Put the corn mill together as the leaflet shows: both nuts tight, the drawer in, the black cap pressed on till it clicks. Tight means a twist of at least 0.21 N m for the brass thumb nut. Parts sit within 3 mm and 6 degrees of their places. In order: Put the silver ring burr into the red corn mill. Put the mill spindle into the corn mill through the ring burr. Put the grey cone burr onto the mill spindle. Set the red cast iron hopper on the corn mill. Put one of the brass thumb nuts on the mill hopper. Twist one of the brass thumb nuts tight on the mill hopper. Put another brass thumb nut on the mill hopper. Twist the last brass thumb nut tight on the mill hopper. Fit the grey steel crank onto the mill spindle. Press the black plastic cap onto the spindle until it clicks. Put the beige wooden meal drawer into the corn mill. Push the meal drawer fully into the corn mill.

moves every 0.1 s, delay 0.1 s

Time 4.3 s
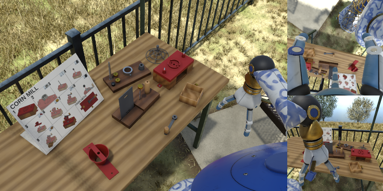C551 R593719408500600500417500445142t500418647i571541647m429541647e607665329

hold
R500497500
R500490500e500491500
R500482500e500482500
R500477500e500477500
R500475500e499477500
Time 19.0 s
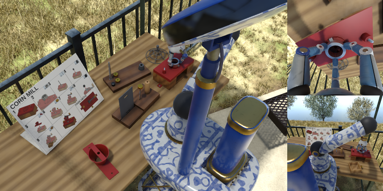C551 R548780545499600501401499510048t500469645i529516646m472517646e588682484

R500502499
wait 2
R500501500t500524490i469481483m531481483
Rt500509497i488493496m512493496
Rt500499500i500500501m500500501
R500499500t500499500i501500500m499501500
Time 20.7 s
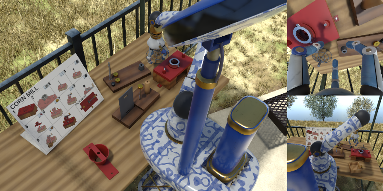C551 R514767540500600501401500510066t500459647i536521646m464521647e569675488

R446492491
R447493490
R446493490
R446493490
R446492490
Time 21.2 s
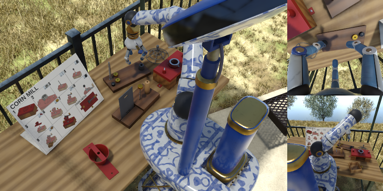C551 R485764535500600501401500510067t500459647i536521646m464521647e550677493

R447492490500500500500
R448493491
R450494491
R462499493
R477503496
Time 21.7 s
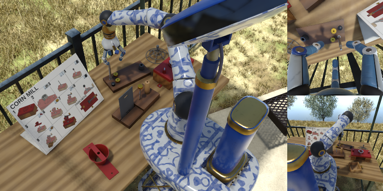C551 R459761531501600500401501510067t500459647i536521646m464521647e530682495

R490503498
hold
R500500500
hold
hold
hold
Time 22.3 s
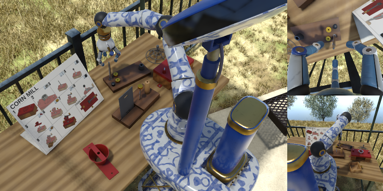C551 R457762530500600500401500510067t500459647i536521646m464521647e528683495

R501512503t500506500i495497500m505497500
R501525506t500511500i490495500m510494500
R501536506t500512500i490494500m510494500e496515507
R501539503t500512500i490494500m510494500e495515506
R501536500t500512500i490494500m510494500
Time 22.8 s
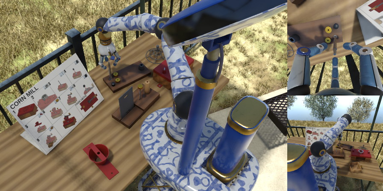C551 R457773532500600500401500510045t500470647i527516647m473516647e527688497

R500529500t500512500i490494500m510494500
R500518500500499500500t500512500i489494500m511494500
R500508500t500505500i490494500m510494500
R500502500t500505500i495497500m505497500
Rt500501499i499499499m502499499
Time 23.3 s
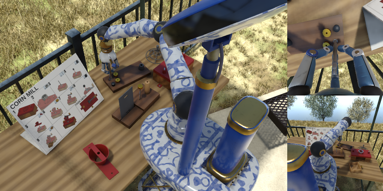C551 R457784532500600500400500510012t500486647i512507647m488507647e525694499

Rt500508497i493496496m507496496
Rt500513494i485491491m515491491
Rt500519490i477487485m522487485
Rt500519489i477487483m523486483
Rt500518490i478488485m522487484
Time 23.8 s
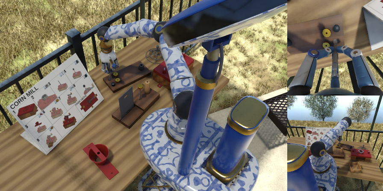C551 R457784532500600500400500510006t500490646i510506645m490505646e525694499

R500498500t500516491i480488486m520488486
R500493500t500515491i481489487m519489487
R500487500t500514492i482489488
R501483500i483490488m518490488
R503480500i483490489
